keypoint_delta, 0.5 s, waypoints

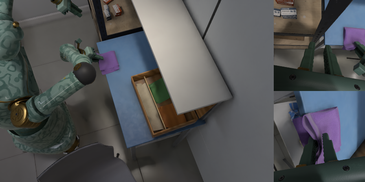R -212 1115 678, 66 71 25, 67 -70 25, 14. L -309 942 863, 60 80 3, 12 -5 -99, 19. Base. Camera 1144, 0 92 40, 100 0 0

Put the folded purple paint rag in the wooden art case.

R485497493500500501500499501 B500500500
